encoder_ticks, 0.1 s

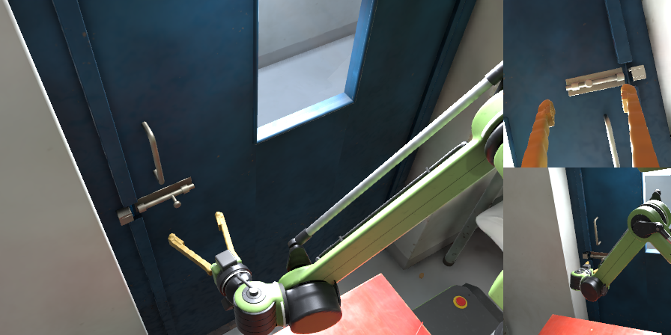R joints -73 50 143 -75 72 86, 519 732 976, 97 2 -26, -1 100 1, 96. Torso joints 263. Camera -49 921 1906, 55 -31 -77, -50 -87 0
1221,2616,3670,1193,2871,3025,96,263

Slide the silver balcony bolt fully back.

done
